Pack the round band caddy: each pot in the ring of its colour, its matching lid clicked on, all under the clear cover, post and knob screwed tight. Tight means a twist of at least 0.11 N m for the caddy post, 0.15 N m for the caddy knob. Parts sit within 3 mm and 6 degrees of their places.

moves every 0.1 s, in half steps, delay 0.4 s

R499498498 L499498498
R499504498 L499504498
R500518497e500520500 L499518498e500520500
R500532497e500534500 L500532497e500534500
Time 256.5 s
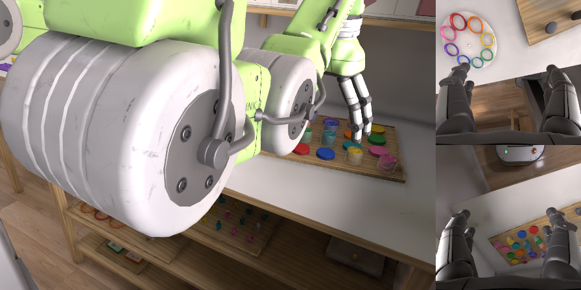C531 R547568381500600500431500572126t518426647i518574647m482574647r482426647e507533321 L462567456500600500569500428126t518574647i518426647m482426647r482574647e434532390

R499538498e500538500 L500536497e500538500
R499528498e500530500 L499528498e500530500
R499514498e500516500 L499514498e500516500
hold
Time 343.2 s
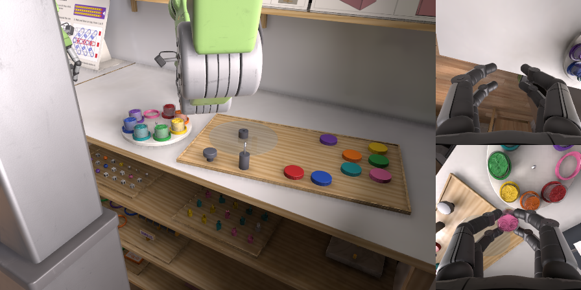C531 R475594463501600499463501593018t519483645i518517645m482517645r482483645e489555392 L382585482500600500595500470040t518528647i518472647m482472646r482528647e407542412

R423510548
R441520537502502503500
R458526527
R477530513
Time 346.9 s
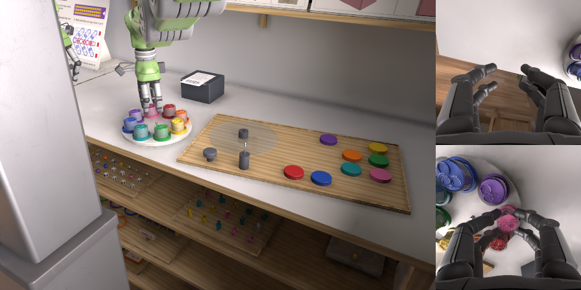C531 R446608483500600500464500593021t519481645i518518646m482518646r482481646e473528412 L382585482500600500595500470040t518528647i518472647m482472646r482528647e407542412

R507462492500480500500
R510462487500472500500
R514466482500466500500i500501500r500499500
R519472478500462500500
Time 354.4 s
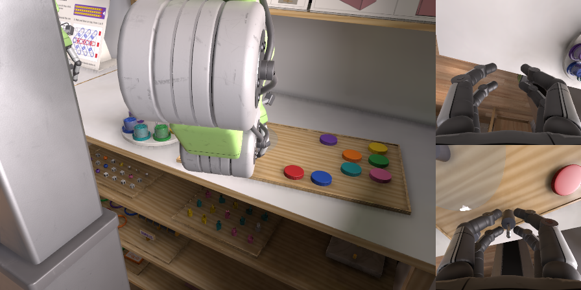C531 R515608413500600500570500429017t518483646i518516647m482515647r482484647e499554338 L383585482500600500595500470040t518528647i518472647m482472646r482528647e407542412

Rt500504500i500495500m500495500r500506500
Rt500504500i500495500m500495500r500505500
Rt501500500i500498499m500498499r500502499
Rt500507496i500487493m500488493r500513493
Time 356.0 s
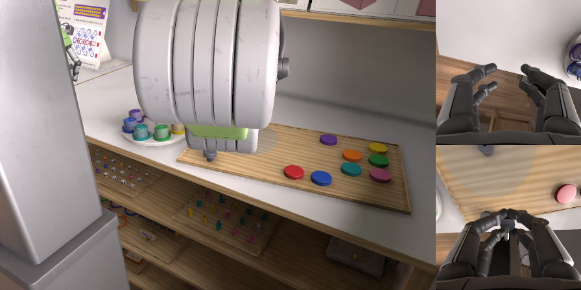C531 R506594420500600500589499454000t519493645i518504646m482505646r482495646e500546346 L382585482500600500595500470040t518528647i518472647m482472646r482528647e407542412

R447498543501464502500t500518490i500474483m500472483r500529482
R447498543501462502500t500520489i500471481m500469480r500532479
R447498543501462502500
R450498543501462502500
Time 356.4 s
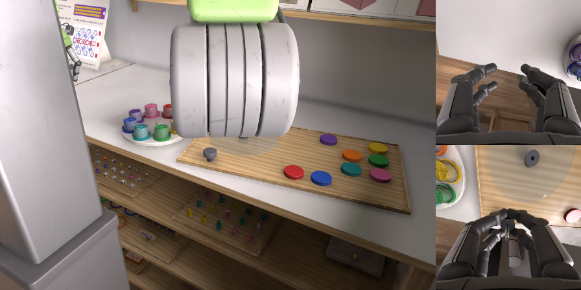C531 R494591430501600499598499482000t519493645i518504646m482505646r482494647e498546356 L383585482500600500595500470040t518528647i518472647m482472646r482528647e407541412

R450500543501462502500
R449500541504464502500
R447498543504464502500
R447498543501462502500
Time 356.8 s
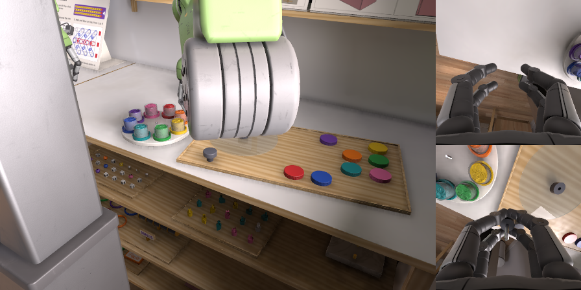C531 R482591440501600499599499511000t519494645i518503645m482504646r482494646e495543367 L382585482500600500595500470040t518528647i518472647m482472646r482528647e407541412

R450502543501462502500
R450504543501462502500
R449506541503464500500
R449510541504464502500
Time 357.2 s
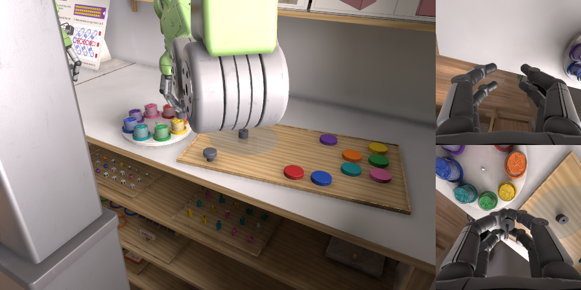C531 R471591450501600499592500539000t519494645i518503645m482504646r482494646e489540378 L382585482500600500595500470040t518528647i518472647m482472646r482528647e407541412

R457520535502468503500
R466528528501476502500
R484532515503488500500
R497532502
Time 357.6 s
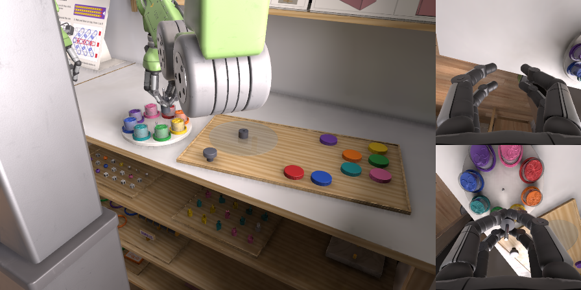C531 R459593460501600499577500563000t519494645i518503645m482504646r482494646e483536389 L382585482500600500595500470040t518528647i518472647m482472646r482528647e408541412

R503524498
R502514496t499514493i500478488m500477487r500525486
R502504499501500502500t499513493i500479488m500478488r500524487
hold
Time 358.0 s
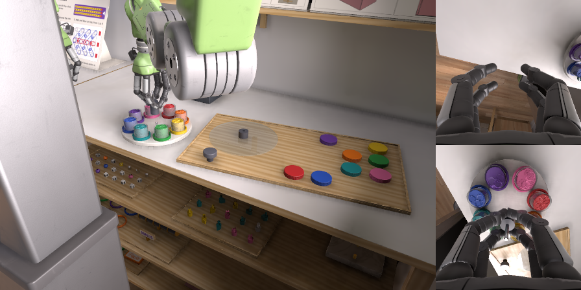C531 R453599465501600499567500574000t519494645i518503645m482504646r482494646e480537393 L382585482500600500595500470040t518528647i518472647m482472646r482528647e408541412

hold
Rt500514493
R502500496
R502504496
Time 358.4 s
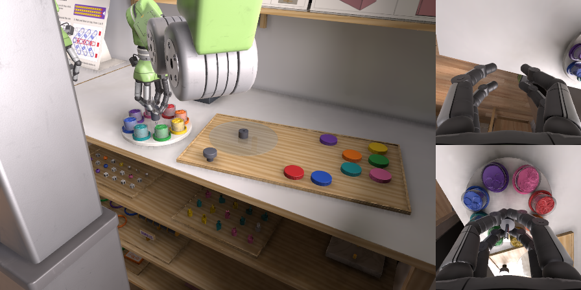C531 R453602465500600500567500574000t519493646i518504646m482505646r482494647e480538393 L382585482500600500595500470040t518528647i518472647m482472646r482528647e407541412

R500508497
R502510499
R502508499
R500504497
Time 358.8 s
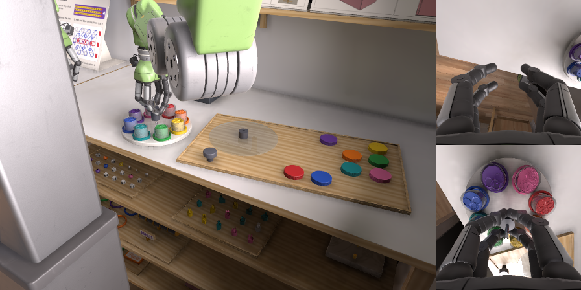C531 R453602465500600500567500574000t519493646i518504646m482505646r482494647e480538393 L382585482500600500595500470040t518528647i518472647m482472646r482528647e407541412

R500502497
R500502497
hold
hold
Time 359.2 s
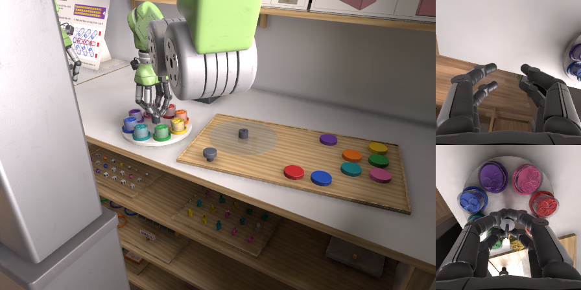C531 R453604465500600500567500574000t519493646i518504646m482505646r482494647e480539393 L382585482500600500595500470040t518528647i518472647m482472646r482528647e407541412

hold
R500502497
R500506497
R500506497
R502506499501506502500
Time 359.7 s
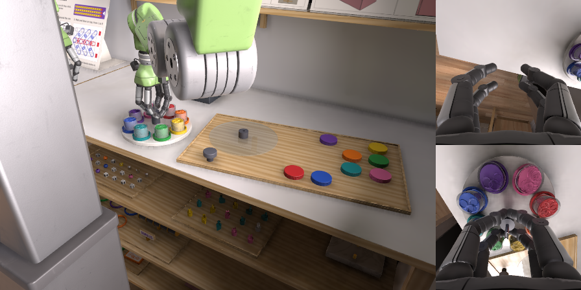C531 R453605465500600500567500574000t519493646i518504646m482505646r482494647e480539393 L382585482500600500595500470040t518528647i518472647m482472646r482528647e407541412

R500504497501530502500
R500502497500556500500t500516492i500476486m500475485r500527484
R500502497500580500500t500518490i500474483m500472483r500529482
R500500497500598500500t500520489i500471481m500469480r500532479
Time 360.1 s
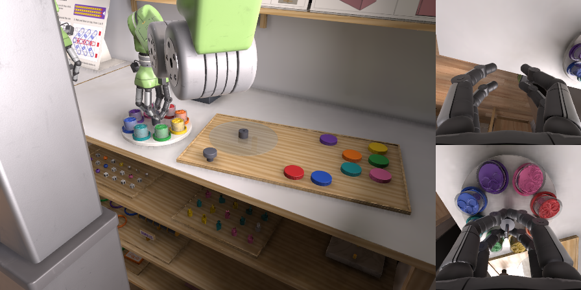C531 R453606465500600500567500574000t519493646i518504646m482505646r482494647e480540393 L382585482500600500595500470040t518528647i518472647m482472646r482528647e407541412

R500500497500604500500e498502501
R500500497500604500500
R500500497500602500500
R500500497500604500500
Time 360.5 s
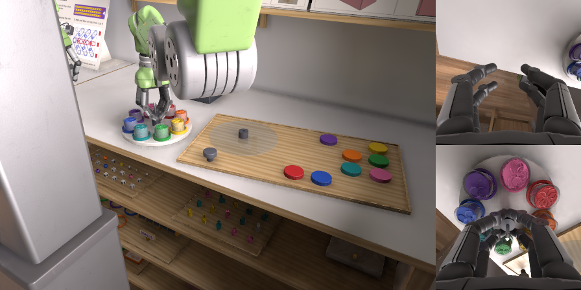C531 R453607465500600500594500534000t519493646i518503645m482505646r482495646e480542393 L382585482500600500595500470040t518528647i518472647m482472646r482528647e407541412

R500500500500604500500
R500500500500602500500
R502500499502602499500
R502500499502604499500
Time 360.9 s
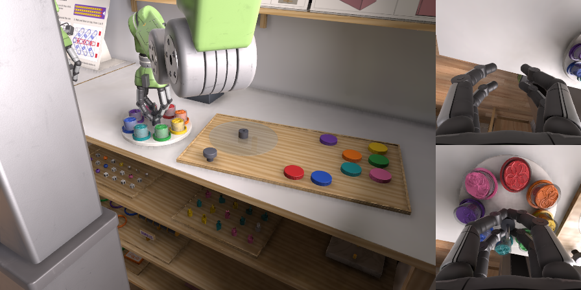C531 R453607465500600500590500457000t519494646i518503645m482505646r482495646e480543393 L382585482500600500595500470040t518528647i518472647m482472646r482528647e407541412

R502500499500604500500
R502500499500602500500
R502500499500604500500
R502500499500604500500
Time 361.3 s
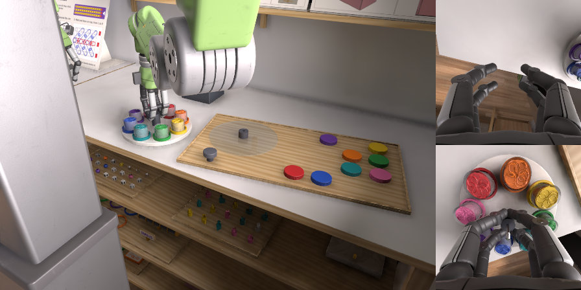C531 R453607465500600500534500406000t519494646i518503645m482505646r482495646e480546392 L382585482500600500595500470040t518528647i518472647m482472646r482528647e407541412

R503500500500602500500
R502500499500602500500
R502500499500602500500
R502500499500604500500
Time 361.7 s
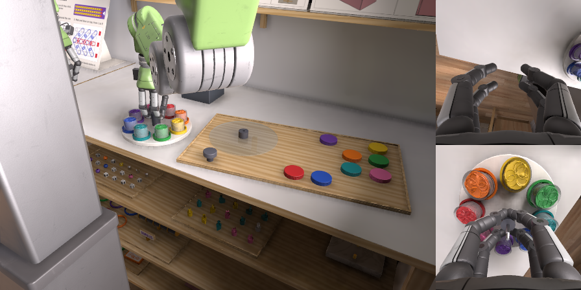C531 R453607465500600500457500410000t519494646i518503646m482505646r482495646e480548392 L382585482500600500595500470040t518528647i518472647m482472646r482528647e407541412

R503500498500604500500
R503500498500604500500
R503500498498602501500
R503500498500602500500
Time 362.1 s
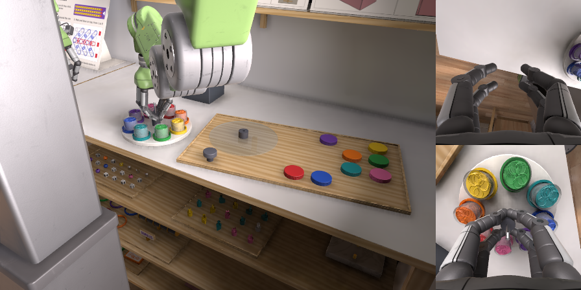C531 R453607465500600500406500466000t519494646i518503645m482505646r482495646e480550393 L382585482500600500595500470040t518528647i518472647m482472646r482528647e407541412

R503500498500604500500
R503500498500604500500
R503500498500604500500
R503500498500600500500
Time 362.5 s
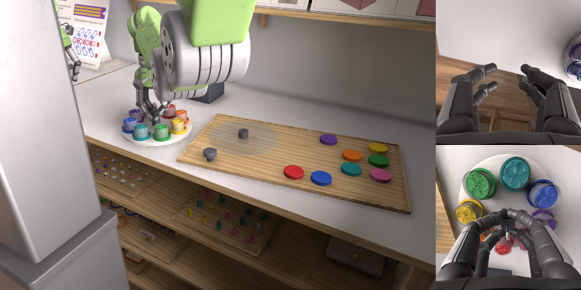C531 R453607465500600500410500543000t519494646i518503646m482505646r482495646e480551393 L382585482500600500595500470040t518528647i518472647m482472646r482528647e408541412

R502500496500588500500
R502500496500572500500
R502500496500540500500
hold
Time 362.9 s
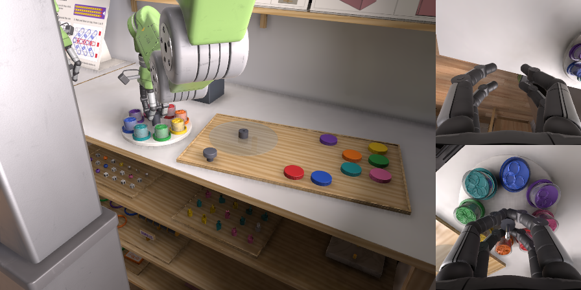C531 R453607465500600500467500594000t519494646i518503645m482505646r482495646e480552393 L382585482500600500595500470040t518528647i518472647m482472646r482528647e408541412

R500500497501502502500
hold
hold
R500498497m500470481r500531480
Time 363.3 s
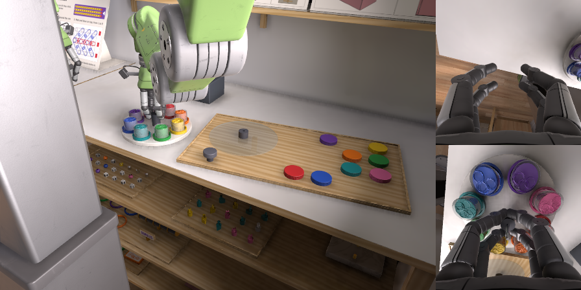C531 R453607465500600500509500600000t519494646i518503645m482505646r482495646e480552393 L382585482500600500595500470040t518528647i518472647m482472646r482528647e408541412

Rt499513493i500480488m500479487r500522487
R502498496500496500500t499501498i500498497m500496496r500504496
R502498496500494500500t500492501i500511501m500510500r500491500
R502498499500494500500t500491501i500512501m500510501r500489500
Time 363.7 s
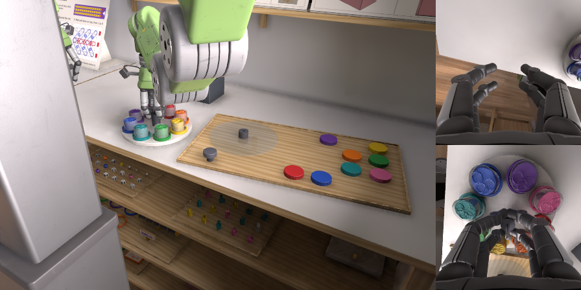C531 R453607465500600500510500600000t519494646i518503646m482505646r482495646e480553393 L382585482500600500595500470040t518528647i518472647m482472646r482528647e408541412

R502496499500488500500i500512502
R500496497500466500500m500505501
R500498497500442500500i500502500
R500500497500418500500
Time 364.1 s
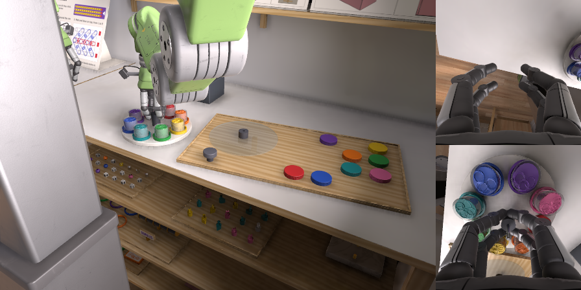C531 R453607465500600500506500600007t519487646i518510646m482511646r482489646e480553393 L382585482500600500595500470040t518528647i518472647m482472646r482528647e408541412

R500498497500402500500
R500498497500396500500
R500498497500394500500
R500500497500396500500
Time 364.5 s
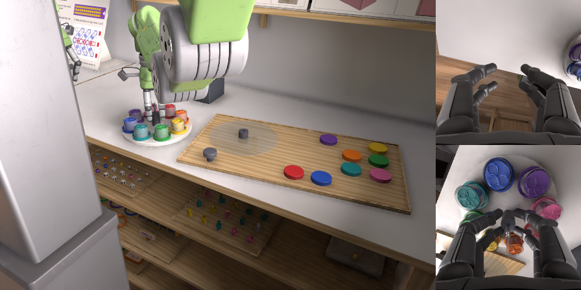C531 R453607465500600500465500594017t519484646i518516647m482516647r482484646e480552393 L382585482500600500595500470040t518528647i518472647m482472646r482528647e408541412

R502498499501396502500
R500498497501394502500
R500498497500394500500
R500498497502396499500
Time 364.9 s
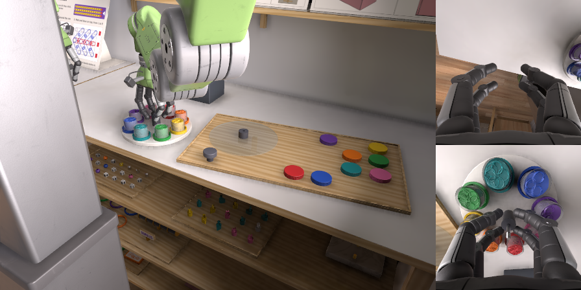C531 R453607465500600499409500540017t519484646i518516646m482516647r482484646e480551393 L382585482500600500595500470040t518528647i518472647m482472646r482528647e408541412

R500498497502396499500
R500498497500394500500
R500498497500394500500
R502500496500396500500
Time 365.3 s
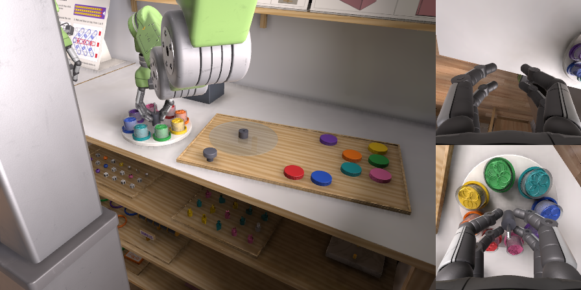C531 R453607465500600500407500462017t519484646i518516646m482516647r482484646e480550393 L382585482500600500595500470040t518528647i518472647m482472646r482528647e408541412

R500498497500396500500
R502498499500396500500
R500500497500394500500e500484500 Le500502503
R500498497500394500500
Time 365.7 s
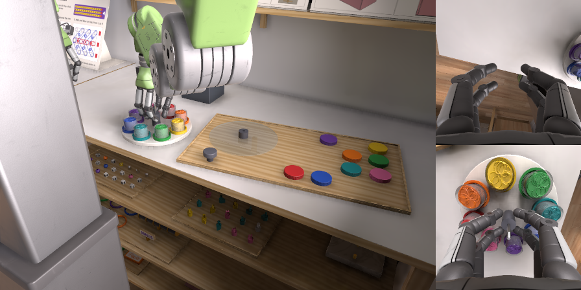C531 R453607465500600500463500407016t519484646i518516646m482516647r482484646e480548393 L382585482500600500595500470040t518528647i518472647m482472646r482528647e408541412

R500498497501396502500
R502500496501394502500
R502496499500394500500
R500498497500396500500
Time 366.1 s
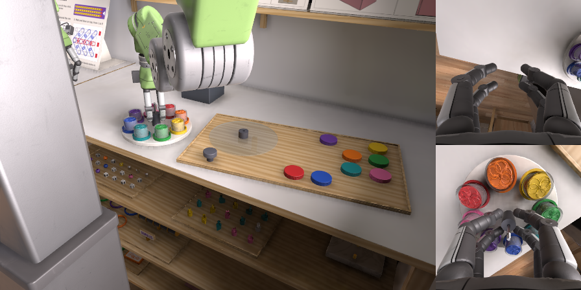C531 R453607465500600499541499409017t519484646i518516646m482516647r482484646e480545393 L382585482500600500595500470040t518528647i518472647m482472646r482528647e407541412

R500498497501396502500
R500498497501396502500
R500498497502396499500
R500498497502396499500
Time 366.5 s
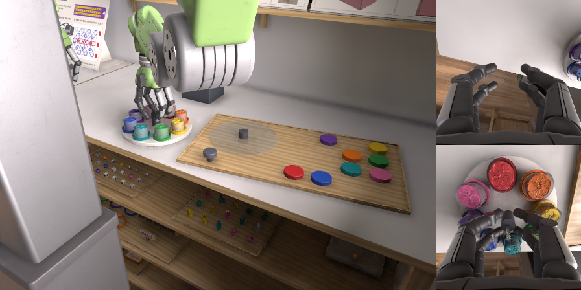C531 R453607465500600499594500467017t519484646i518516646m482516647r482484646e480543393 L382585482500600500595500470040t518528647i518472647m482472646r482528647e407541412

R500498497500396500500
R503498498500410500500
R503500498500430500500
R500498497500460500500
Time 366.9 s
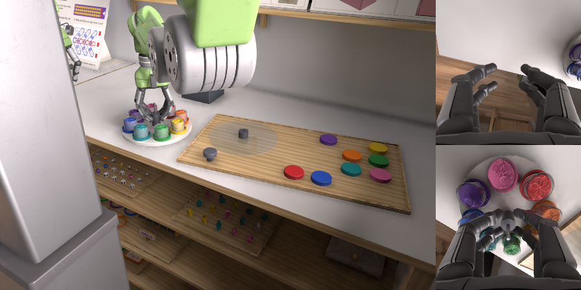C531 R453607465500600500590500545017t519484646i518516646m482516647r482484646e480541393 L382585482500600500595500470040t518528647i518472647m482472646r482528647e407541412

hold
hold
hold
Rt500505500i500495500m500495500r500504500
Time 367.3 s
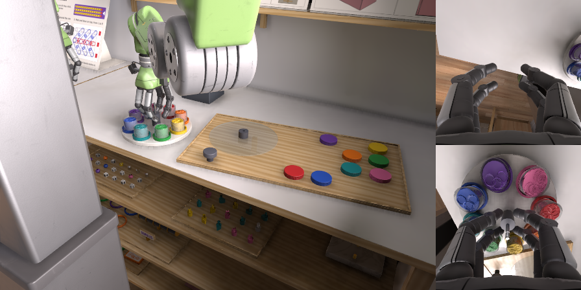C531 R453607465500600500555500584017t519484646i518516646m482516647r482484646e480539393 L382585482500600500595500470040t518528647i518472647m482472646r482528647e407541412

hold
Rt500505500m500495500r500504500
Rt500505500i500495500m500494500r500504500
Rt500505500i500495500m500494500r500504500
Rt500505500i500495500m500494500r500504500
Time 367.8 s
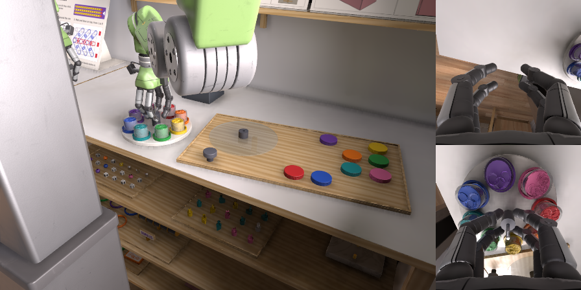C531 R453607465500600500554500584010t519488647i518513647m482513647r482486646e480539393 L382585482500600500595500470040t518528647i518472647m482472646r482528647e407541412

Rt500499500i500495500r500504500
Rr500504500
Rt500502499i500498499m500497499r500501500
Rt500511496i500488494m500486493r500512494
